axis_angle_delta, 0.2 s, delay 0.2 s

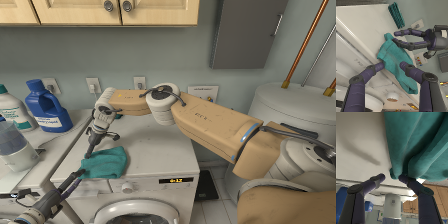R 632 -112 36, 37 37 -85, -78 62 -7, 27, tips 0 -22 146, 0 21 146. L 537 -41 25, 55 -79 -27, -22 -45 86, 32, tips 0 24 146, 0 -24 147. Base. Head -45 31. Camera 90 -63 499, 60 -60 -52, -70 -71 0

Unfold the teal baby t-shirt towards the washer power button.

right position: 0.1 0.2 -1.0; rotation: 0.10 -0.94 0.33 0.1; gripper: 2.8; thumb: 0.0 0.0 0.0; index: 0.0 0.0 0.0
left position: 0.3 -0.5 0.6; rotation: -0.27 -0.69 -0.67 0.1; gripper: 2.8; thumb: 0.0 -0.2 0.0; index: 0.0 0.2 -0.1
base: 0.0 0.0 0.0
